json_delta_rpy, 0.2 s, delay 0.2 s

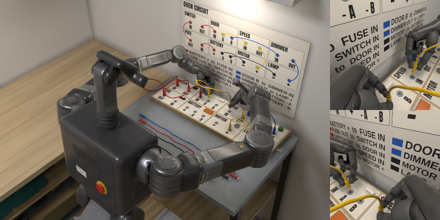R 663 -35 72, -20 54 -82, 94 35 0, 0, tips 14 36 125, 16 57 126, 7 44 66, -10 42 58, -22 41 53. L 663 93 72, -30 -49 -82, -85 53 0, 0, tips 14 -37 125, 16 -59 126, 7 -45 66, -10 -42 59, -22 -41 53. Base. Camera -477 -747 1186, 54 53 -65, 67 -74 -5

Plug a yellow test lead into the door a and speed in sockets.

{"right": {"position": {"x": -0.6, "y": 0.1, "z": -4.1}, "rotation": {"roll": -0.3, "pitch": 0.0, "yaw": 0.0}, "index": {"index_x": 0.0, "index_y": -0.8, "index_z": -0.9}}, "left": {"position": {"x": -0.7, "y": 0.5, "z": -3.7}, "rotation": {"roll": 0.3, "pitch": 0.9, "yaw": 0.0}, "thumb": {"thumb_x": 0.1, "thumb_y": -1.3, "thumb_z": -0.6}, "index": {"index_x": 0.3, "index_y": 0.9, "index_z": -0.3}, "little": {"little_x": -0.5, "little_y": 0.0, "little_z": 1.1}}}
